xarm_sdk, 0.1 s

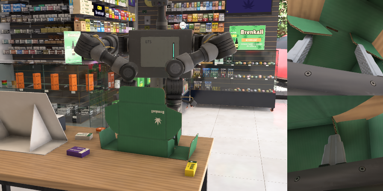R 544 -112 83, 48 -4 -88, -9 -100 0, 0. L 527 120 80, 0 0 -100, 100 -1 0, 82. Base. Camera 1850 251 494, -96 -19 -18, -19 98 -1
right.set_servo_cartesian([544.1, -112.0, 82.9, -179.9, -28.8, -5.0])
right.set_gripper_position(0)
left.set_servo_cartesian([527.1, 120.4, 80.3, -179.8, 0.0, 89.4])
left.set_gripper_position(637)
base.move(0.0, 0.0, 0.0)

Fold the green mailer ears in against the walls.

right.set_servo_cartesian([545.5, -112.8, 78.5, -179.7, -28.7, -5.3])
left.set_servo_cartesian([527.3, 120.4, 73.1, -179.9, 0.0, 89.4])
base.move(0.1, 0.0, 0.0)
